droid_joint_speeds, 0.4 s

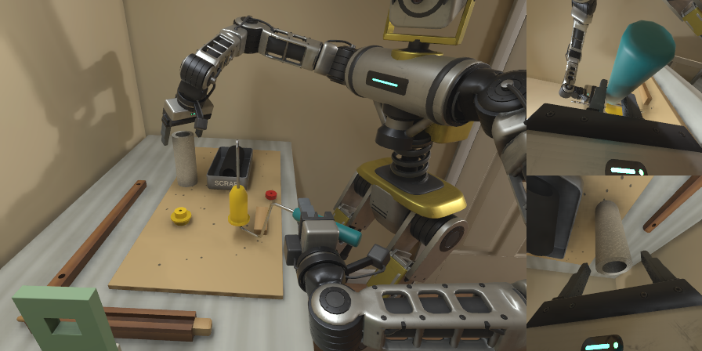R joints 107 35 -114 91 -101 93 -55, 520 -272 156, 16 -47 -87, 95 31 0, 90. L joints 43 52 -58 86 155 -82 -9, 376 134 141, -34 -94 1, -1 0 -100, 25. Torso joints 399. Base. Camera 622 490 448, -37 -80 -48, -92 40 4

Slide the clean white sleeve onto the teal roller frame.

[-0.11, 0.01, -0.05, -0.03, -0.09, -0.11, 0.03, 0.18, 0.00, 0.00, 0.00, 0.00, 0.00, 0.00, 0.00, 1.00, 0.000, 0.000, 0.000, 0.000]
